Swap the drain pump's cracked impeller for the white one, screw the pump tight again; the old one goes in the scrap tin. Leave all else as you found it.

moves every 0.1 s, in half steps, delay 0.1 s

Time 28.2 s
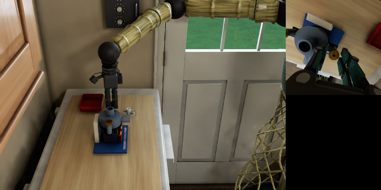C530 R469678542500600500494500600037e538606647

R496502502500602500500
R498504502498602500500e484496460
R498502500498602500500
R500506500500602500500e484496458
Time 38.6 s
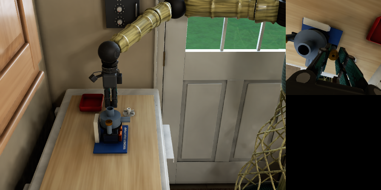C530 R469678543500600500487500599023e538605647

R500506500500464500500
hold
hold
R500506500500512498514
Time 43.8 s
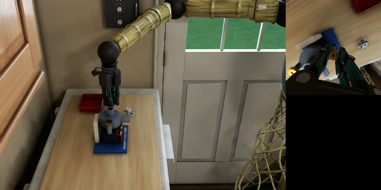C530 R469678543500600500559500581023e538606647

R498506500500396500500e482488456
R498506500500396500500
R498506500500398500500e484486460
R498506500500424500500
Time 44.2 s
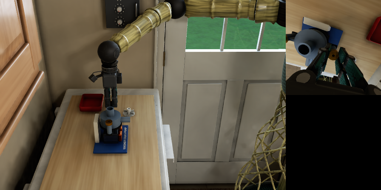C530 R469678543500600500487500599023e538606647

R498506500500464500500
hold
hold
R498506500500514500514
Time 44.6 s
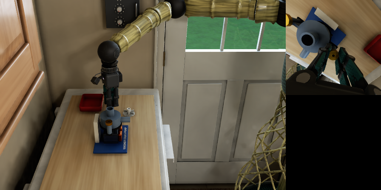C530 R469678543500600500462500593023e538605647

R498506500500532500500e484496458
R498504500500562500500
R500504502500588500500e484490460
R500502502500600500500e484492460
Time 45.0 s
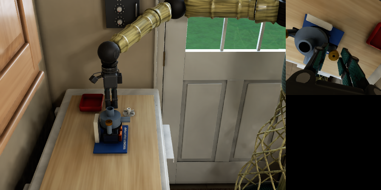C530 R469678542500600500495500600037e538606647

R498504502498602500500
R496504502498602500500e484492460
R498504502500602498500
R500504500500602498500e484494458
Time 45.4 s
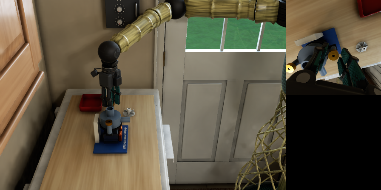C530 R469678543500600500565500576037e538606647

R498502500500602500500
R500504502500602500500e484494460
R498502500498600500500
R498504500498602498500e482494456
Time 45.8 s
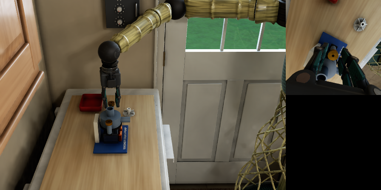C530 R469678543500600500599500511037e538607647

R498504500500602498500e482496454
R498504500500602500500e484498458
R500504502500602500500
R500504502500602498500e482492456
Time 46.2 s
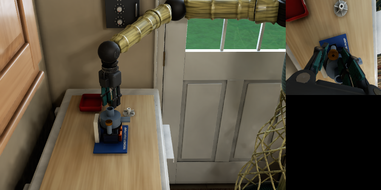C530 R469678542500600500579500439037e538608647

R498504502500602498500e484496458
R498506500500602500500
R498504500500602500500e482494456
R498504500498600500500
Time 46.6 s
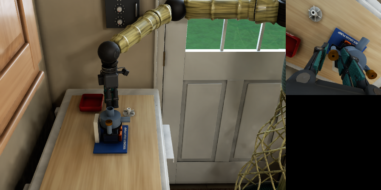C530 R469678543500600500516500401037e538608647

R498504502498602500500e484498460
R498502502500602500500
R500506502500602498500e484498458
R498504500498602500500
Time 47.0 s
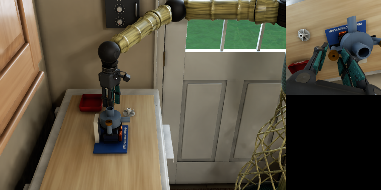C530 R469678543500600500444500417037e539609647

R498504500498598500481e482498456
R498502500500560500500
R500506502500510498500
R500506502500460498500
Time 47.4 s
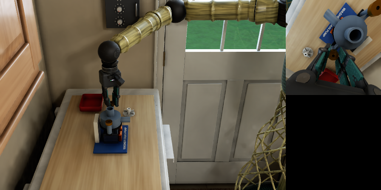C530 R469678543500600500409500459024e539611647

R500506502500420500500e482490458
R500506500500402500500
R500506500500396498500e480486454
R500506500500396500500
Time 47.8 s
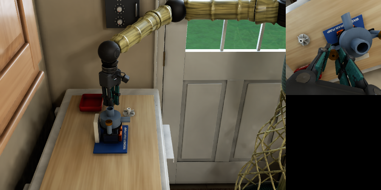C530 R469678543500600500446500416023e539610647

R500506500500398500500e482488458
R500506502500398500500
R500506502500396500500e482488458
R500506500502396500500
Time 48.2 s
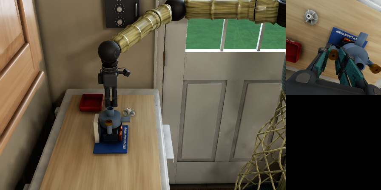C530 R469678543500600499519499402023e539608648

R500506500502398500500e482488456
R500506500500398500500
R500506500500396500500e482486458
R500506500502396500500e482488456
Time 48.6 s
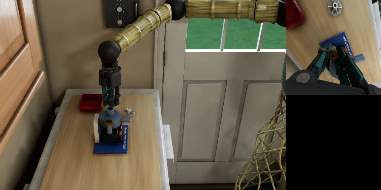C530 R469678543500600499581500442023e539608648

R500506500502398500500
R500506500500398500500e482484458
R500506500500398500500e480490454
R500506500500398500500e480490454
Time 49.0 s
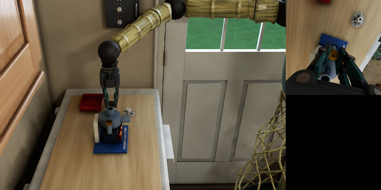C530 R469678543500600500599500514023e538606647

R500504500500398500500e480488454
R500504500500398500500
R500504500500396500500e480486454
R500502500500396500500
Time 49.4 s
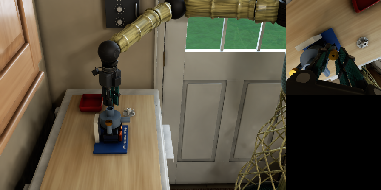C530 R469677543500600500562500578023e538606647

R500502500500398500500e480486454
R498500500500398500500e482490456
R498500500500398500500
R500500502500424500500e482486458
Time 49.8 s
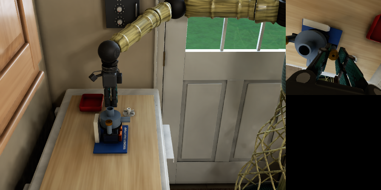C530 R469677543500600500490500600023e538606647

R500502502500466498500
R498504502500492498500
hold
hold
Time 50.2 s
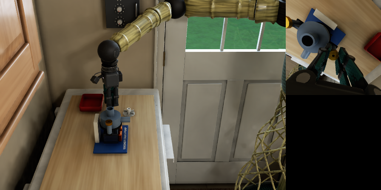C530 R469677543500600500466500594023e538605647

R500492500
R500476500500502500500
R510464490500510500500
R526462476500522500500
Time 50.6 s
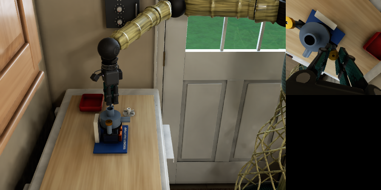C530 R469673542500600500468500595023e538604647

R544474462500530500500e478478448
R554496452498536498500e478490444
R556514448498538498500e476498436
R554524448500540498500e475500428
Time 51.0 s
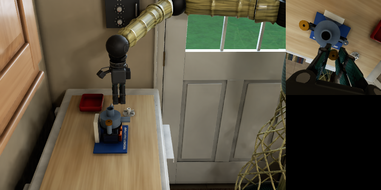C530 R480669534500600500491500600023e538602647

R556532450500540498500e475504426
R554536450500538500500e475510422
R552542454498538500500e475516418
R550548456498540498500
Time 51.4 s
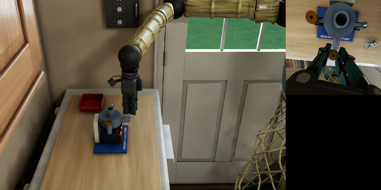C530 R492675523500600500520500598023e536605643

R548552458498540498500
R544556460500540500500e477520412
R540558462500538500500e479528410
R536566466498538500500e481532410
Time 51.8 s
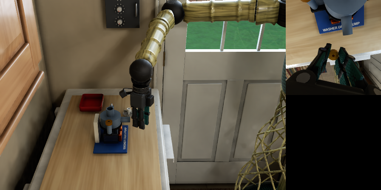C530 R502686514500600500548500588023e535610637

R530570474498540500500e485534416
R526576478498540498500e487536418
R516572486500534500500e489534422
R510566492500524500500e490532428
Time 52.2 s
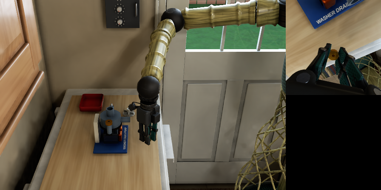C530 R509701508500600500571500570023e535618631

R504552496500514500500e490524432
R500540502
R498522502
R498510502
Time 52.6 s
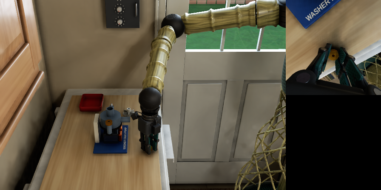C530 R510710507500600500577500564023e535624629

hold
hold
R500506502498500500517
hold
hold
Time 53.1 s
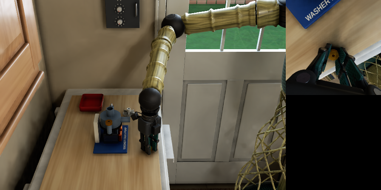C530 R510710507500600500577500564024e535624629

hold
R498504502500510500500
R498504502500548500500e488506442
R498504502500586498500e492516446
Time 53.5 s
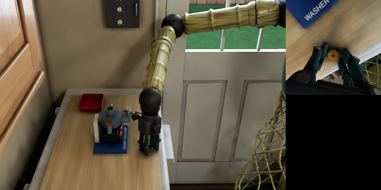C530 R510711507500600500579500561041e536624629

R500504502500602498500e492518444
R498500502500602500500e492514446
R500488500500568500500
R500472502500526500509
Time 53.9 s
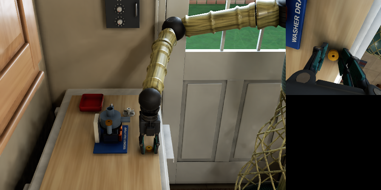C530 R510710507500600500600500497041e537628629

R494452502498510500500e482476450
R488438502500514500500e482474452
R480432504500524498500e480470448
R470432502500532498500e478468442
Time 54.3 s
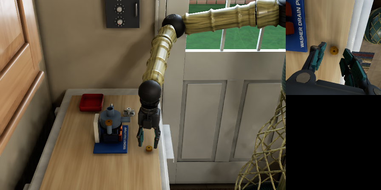C530 R509700507500600500598500480050e536624631

R458436504500536498500e478468438
R452442504500538500500e478470434
R444446504500540500500e478470430
R442452504500538500500e479472426
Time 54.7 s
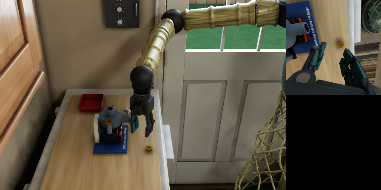C530 R501686507500600500590500456050e535618631

R436454504500538500500e479472424
R434458504500540500500e479474420
R430462506500540500500e479472418
R430466504500538500500e481474416
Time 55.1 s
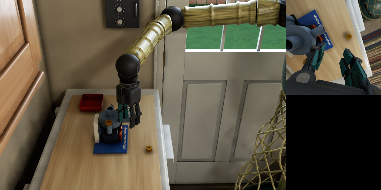C530 R488675508500600500573500431050e533614628

R436474504500538500500
R442482504500536500500
R454492504500528500500
R470502502500518500500
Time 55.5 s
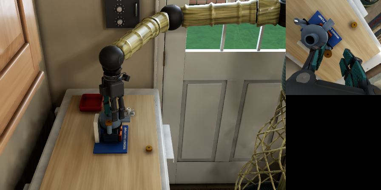C530 R474668508501600500551500414050e531610622

R484506504
hold
R498504502498500502500
hold
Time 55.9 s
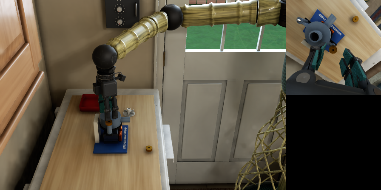C530 R470668509501600500543500410050e531610620

R500504502500500500500
R498506502500500500493e492500444
R498520502
R498536502
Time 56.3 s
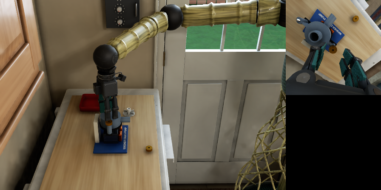C530 R470668508500600500543500410049e531611620

R496544502
R498546502
R500536502e492510442
R500522502
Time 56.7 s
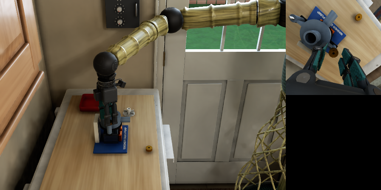C530 R469676509500600500543500410043e531614620

R498512502
hold
hold
R500502500500500498471
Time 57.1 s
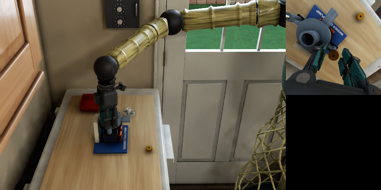C530 R469679509500600500543500410043e532616619

hold
hold
hold
hold
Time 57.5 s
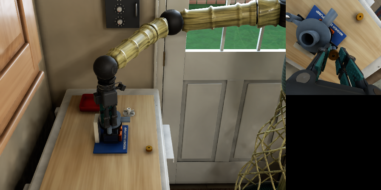C530 R469679509501600500543500410024e532615619

hold
R500504502500456500500e490484448
R500504502500412500500e490482448
R500504502500396500500e490482448
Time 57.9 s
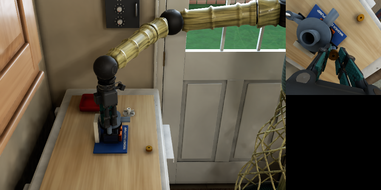C530 R469679509500600500554499416023e532615619

R500504502500394500500e490482448
R500504502500394500500e490482448
R500504502500394500500e490484446
R500504500500394500500e490486444
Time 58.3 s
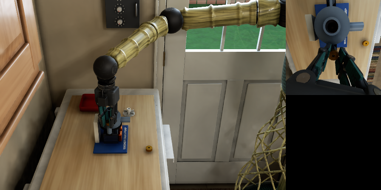C530 R469679509501600500598499478023e531613619

R500504500500394502500
R500504500500394502500e490484448
R500504502500394500500
R500504502500394500500e490486446
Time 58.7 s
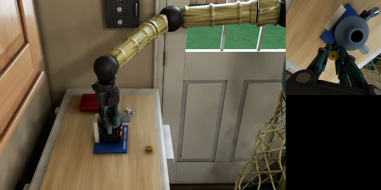C530 R469679509500600500585500553023e531612619

R500504502500394500500e490486446
R500504502500394500500e490488446
R500504502500394500500e490486446
R500504502500394500500e490484446
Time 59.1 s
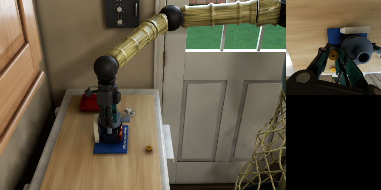C530 R469678509500600500522500598023e531610619

R500504500500400500500e490486444
R500504500500438500500
R500504500500478500500
hold
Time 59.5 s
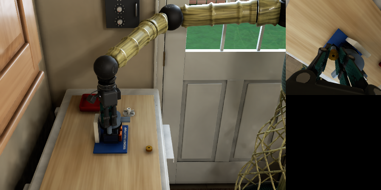C530 R469678509500600500458500591023e531610619

hold
R500504502500512500514
R500504502500530500500
R498502502500562500500e492498446
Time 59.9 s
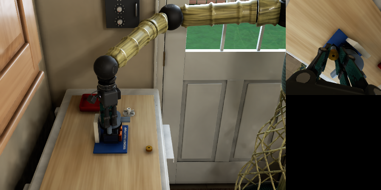C530 R470679509500600500459500591030e531609619

R498502502500588500500
R498504502500600498500e492496444
R498504500500602498500
R500506500500602500500e492496446
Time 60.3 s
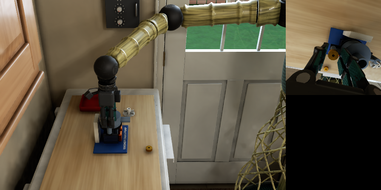C530 R469678509500600500515500599038e531610619

R500504502500602500500e492498448
R500504504500602500500e492502446
R498502502500602500500
R498504500498600500500e492496448
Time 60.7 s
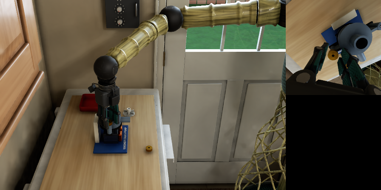C530 R470678509500600500579500561038e531612619

R498502500498602500500e492498448
R500504502500602500500e492500446
R498504502500602500500
R498504502500602498500e492498444
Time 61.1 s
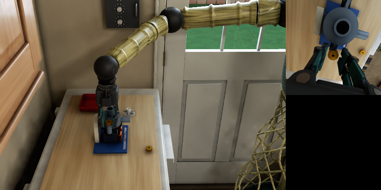C530 R469678509500600500599500490038e531613619

R498502502500602498500
R500506502500602500500e492502444
R500504502500602500500
R500506502498602500500e492502448
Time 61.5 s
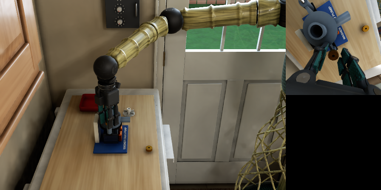C530 R469678509500600500565500424038e531614619

R498502500498602500500e492502446
R500504502500602500500e492502444
R498502502500600500500e492496446
R500504500500602500500e492500444
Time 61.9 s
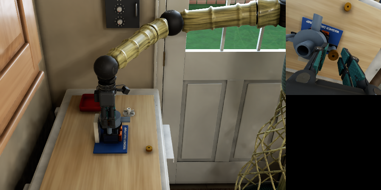C530 R469678509500600500494500400038e532616619

R498504500498602498500
R498506502498602500500e492502446
R498504504500598500481e494504448
R500504502500558500500
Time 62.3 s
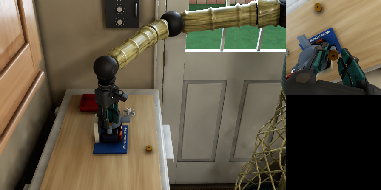C530 R469678509500600500427500431038e532618619

R500502500500504500500
R500504500500452500500e486460450
R500502502500416498500
R500502502500400498500e488470448
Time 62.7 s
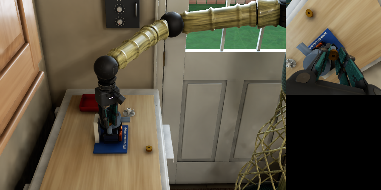C530 R469679509500600500420500439023e532617619

R500502502500396500500
R500502502500398500500e490482448
R500502502500398500500e488486442
R500502502500398500500
